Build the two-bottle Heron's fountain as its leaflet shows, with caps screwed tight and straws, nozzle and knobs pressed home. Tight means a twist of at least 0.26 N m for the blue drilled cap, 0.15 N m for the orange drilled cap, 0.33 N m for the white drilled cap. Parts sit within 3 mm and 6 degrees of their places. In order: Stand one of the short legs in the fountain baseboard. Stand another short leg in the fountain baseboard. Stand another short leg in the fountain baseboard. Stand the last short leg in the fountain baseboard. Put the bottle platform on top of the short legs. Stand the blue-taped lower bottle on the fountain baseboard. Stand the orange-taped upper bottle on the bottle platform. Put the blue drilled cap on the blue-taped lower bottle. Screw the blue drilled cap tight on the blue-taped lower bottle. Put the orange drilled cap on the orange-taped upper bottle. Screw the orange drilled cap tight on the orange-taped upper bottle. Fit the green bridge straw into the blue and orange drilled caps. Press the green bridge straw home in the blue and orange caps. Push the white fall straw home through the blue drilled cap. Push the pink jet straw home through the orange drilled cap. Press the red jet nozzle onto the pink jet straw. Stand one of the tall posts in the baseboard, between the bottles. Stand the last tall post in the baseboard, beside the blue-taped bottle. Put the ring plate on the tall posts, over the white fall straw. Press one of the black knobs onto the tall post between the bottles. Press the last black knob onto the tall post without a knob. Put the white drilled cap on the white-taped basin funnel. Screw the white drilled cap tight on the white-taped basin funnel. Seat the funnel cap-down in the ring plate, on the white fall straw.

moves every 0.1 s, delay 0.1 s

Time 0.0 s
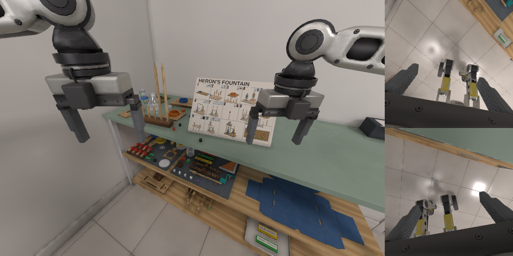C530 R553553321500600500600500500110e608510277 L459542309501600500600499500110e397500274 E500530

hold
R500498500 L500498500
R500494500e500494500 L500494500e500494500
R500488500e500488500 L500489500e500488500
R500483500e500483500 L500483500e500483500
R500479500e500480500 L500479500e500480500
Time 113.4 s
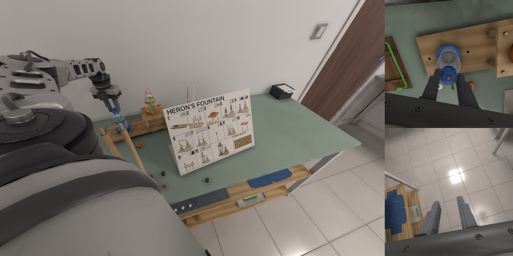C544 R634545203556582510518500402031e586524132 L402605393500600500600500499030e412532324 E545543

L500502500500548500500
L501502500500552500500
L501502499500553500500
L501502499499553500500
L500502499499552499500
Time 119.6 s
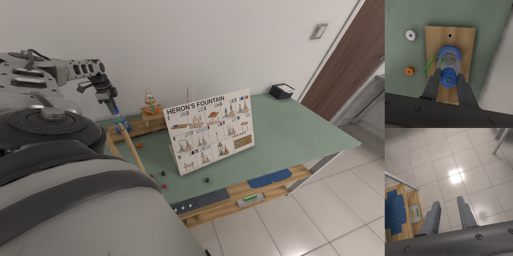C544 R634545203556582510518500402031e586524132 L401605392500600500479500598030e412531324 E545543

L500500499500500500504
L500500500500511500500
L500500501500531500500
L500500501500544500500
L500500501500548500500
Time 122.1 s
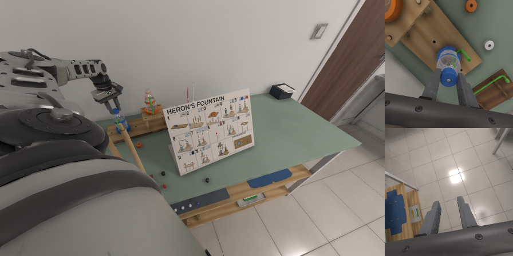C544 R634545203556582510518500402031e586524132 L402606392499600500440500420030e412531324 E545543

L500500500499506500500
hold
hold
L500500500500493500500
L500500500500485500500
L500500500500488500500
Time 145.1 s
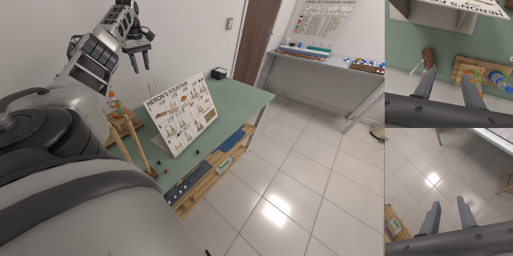C543 R634545203557582510518500402031e586524132 L443561410499600500435500424047e441527341 E545543

R499499501 L497500499 B500500544
B500500556
L499500500 B499500565
R500500501 B499500570
B500500571
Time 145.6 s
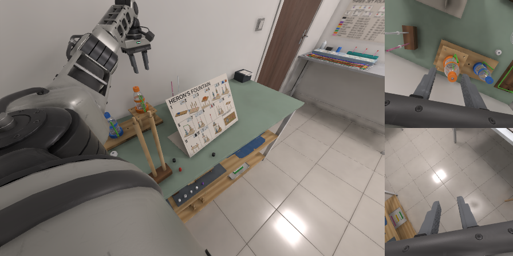C544 R634545203556582510518500402031e586524132 L442561410499600500436500424047e441527341 E545543

R500500500 L499500500 B500500568
B500500562
B500500554
L501500500 B500500542
R500500499 B500500528
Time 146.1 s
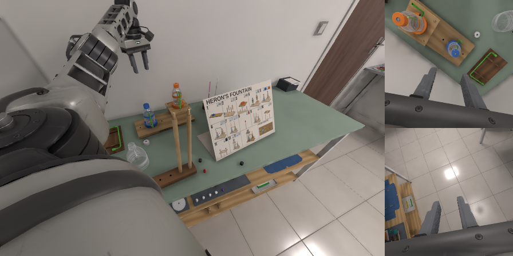C544 R634545203556582510517500402031e587524132 L442561410499600500436500424047e441527341 E545543

L502500500 B500500512
R500500498 L502500500
hold
hold
hold
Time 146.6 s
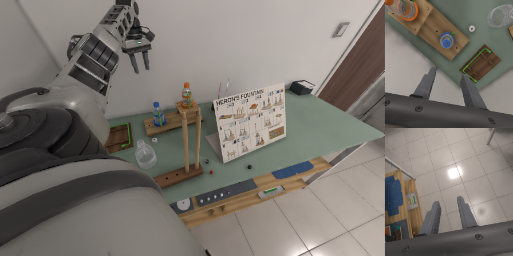C544 R634545203556582510518500402031e586524132 L443561410499600500435500424047e441527341 E545543

L495511494499503499478
L489523486498507498500
L483533481497508498500
L481537478496508497500
L481538476496508497500
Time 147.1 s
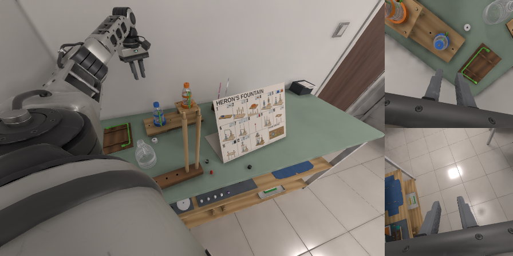C544 R634545203556582510518500402031e586524132 L439570405501600498430499429025e431533337 E545543

L480539475497508497500
L480539475497508497500
L480539475497508497500
L480540476497508497500
L480540476496508497500
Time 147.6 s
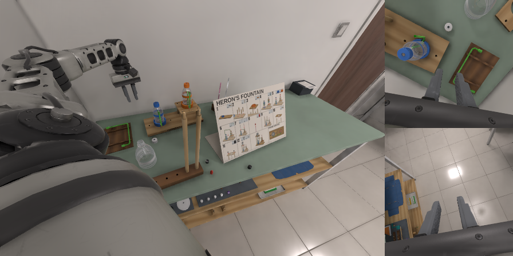C544 R634545203556582510518500402031e586524132 L428591392505600491419498441025e414531326 E545543

L481540476496508497500
L481540477497508498500
L482540478497508498500
L485539479497508498500
L490536483498507498500
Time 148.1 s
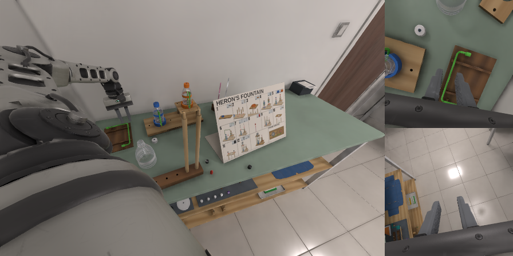C544 R634545203556582510518500402031e586524132 L417614379507598484411499454025e411529323 E545543

L495530489499505499500
L499518494
hold
L500500500500500500500
hold
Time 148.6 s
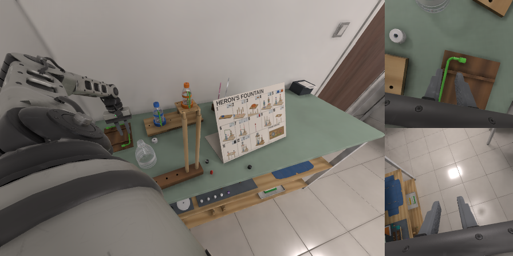C544 R634545203556582510518500402031e586524132 L415626374508598481408500461025e412532324 E545543

hold
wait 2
L503509499
L506519497
L505525495
L502526494
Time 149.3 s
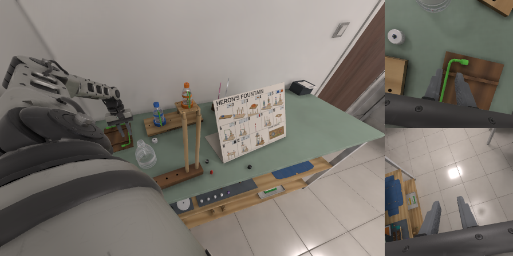C544 R634545203556582510518500402031e586524132 L416630373508598481408500461025e413535325 E545543

L501522495
L501516497500501499500
L501508499
L500502499500500500500
hold
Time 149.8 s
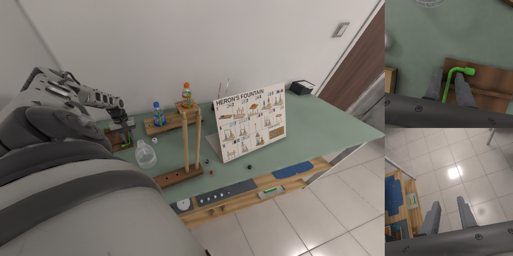C544 R634545203556582510518500402031e586524131 L417640371509598481408501462025e416540327 E545543

L500500500
L500500500500500500476
hold
L500500500
hold
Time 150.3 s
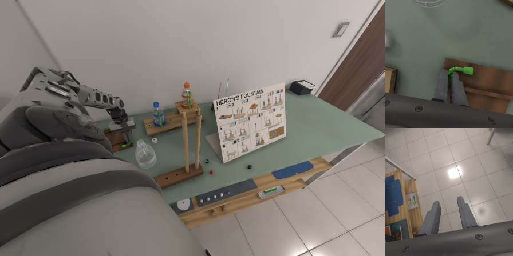C544 R634545203556582510518500402031e586524132 L417640371508598481408500462006e416540327 E545543

L500498500
L501489500499500500500
L502477501500499500500
L507465505503495497500
L514458510506490495500
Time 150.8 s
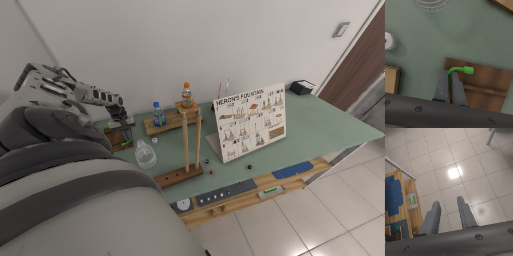C544 R634545203556582510518500402031e586524131 L417636371508598481408500461006e414537326 E545543

L520455515508487494500e484473484
L523455519510486493500e486478484
L524456523512486493500e489479485
L525458526512486494500
L527460529514485494500
